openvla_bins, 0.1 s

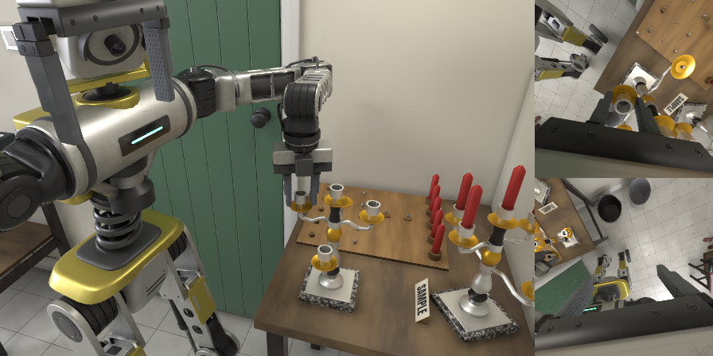R -139 -68 363, 4 87 50, -45 46 -76, 110. L 69 43 777, 3 87 49, 100 -5 2, 40. Base. Camera 648, -3 -87 -50

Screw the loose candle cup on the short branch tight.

128 128 128 128 128 128 255 128 128 128 128 128 128 92 128 128 128
